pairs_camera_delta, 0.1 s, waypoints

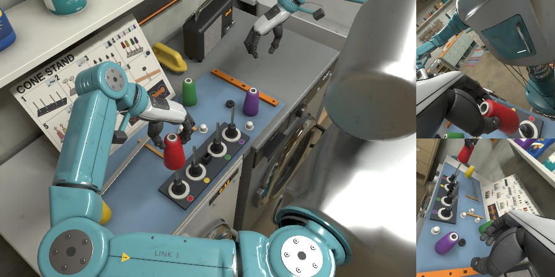R 163 -257 1011, 0 61 79, -96 23 -17, 35, tips 15 22 124, 21 71 125, 4 72 125. L -80 5 763, 1 61 79, -93 29 -22, 31, tips 16 -25 124, 21 -71 125, 4 -71 125. Base. Camera 859, 0 -61 -79

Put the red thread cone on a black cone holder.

R: position x=+0 y=+1 z=+0 thumb thumb_x=+0 thumb_y=+0 thumb_z=+0 middle middle_x=+0 middle_y=+0 middle_z=+0 | L: position x=-1 y=+23 z=+27 grip=-14 thumb thumb_x=+2 thumb_y=-14 thumb_z=-3 index index_x=+0 index_y=+10 index_z=-2 middle middle_x=+0 middle_y=+4 middle_z=-1 | base forward=+0 left=+0 turn_left=+0.0
